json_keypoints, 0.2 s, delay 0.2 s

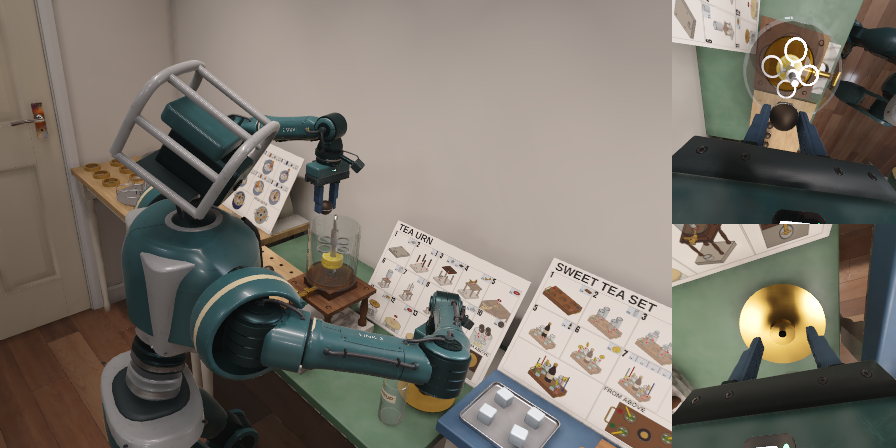R 524 -193 56, 1 0 -100, 21 -98 0, 60. L 416 174 369, 0 0 -100, -98 -21 0, 37. Base. Camera -192 -808 907, 49 74 -45, 85 -52 7
{"right": {"points": [523.2, -192.9, 176.0, 516.0, -154.0, 55.9, 532.5, -232.3, 56.2]}, "left": {"points": [416.7, 173.9, 489.4, 388.6, 168.1, 369.5, 444.1, 180.1, 369.3]}, "base": [0.0, 0.0, 0.000]}

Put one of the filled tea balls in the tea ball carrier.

{"right": {"points": [523.2, -192.8, 176.0, 515.9, -153.8, 55.9, 532.5, -232.2, 56.2]}, "left": {"points": [417.8, 164.8, 488.8, 391.0, 158.6, 368.9, 444.3, 170.1, 368.8]}}
